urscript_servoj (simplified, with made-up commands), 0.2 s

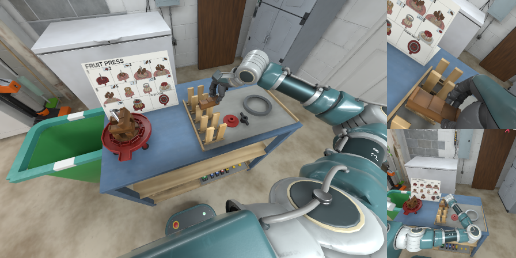R joints 57 75 -52 118 67 -66 42, 513 -263 191, -1 12 -99, 100 4 0, 20, tips 15 29 124, 24 64 125, 6 65 125, -10 43 56, -22 41 51. Torso joints 713. Base. Head -18 55. Camera 120 -28 593, 54 -18 -82, -32 -95 0
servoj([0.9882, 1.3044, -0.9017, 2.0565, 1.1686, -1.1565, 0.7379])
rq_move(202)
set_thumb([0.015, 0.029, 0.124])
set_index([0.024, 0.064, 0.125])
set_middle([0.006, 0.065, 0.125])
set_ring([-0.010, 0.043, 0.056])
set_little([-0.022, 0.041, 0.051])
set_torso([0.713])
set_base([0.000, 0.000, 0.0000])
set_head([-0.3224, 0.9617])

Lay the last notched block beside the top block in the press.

servoj([1.0990, 1.1473, -0.9089, 2.0298, 1.2333, -1.2580, 0.6292])
rq_move(241)
set_thumb([0.018, 0.059, 0.112])
set_index([0.022, 0.048, 0.120])
set_middle([0.005, 0.051, 0.119])
set_ring([-0.010, 0.044, 0.056])
set_little([-0.021, 0.041, 0.051])
set_base([0.000, 0.000, 0.0001])
set_head([-0.3206, 0.9612])
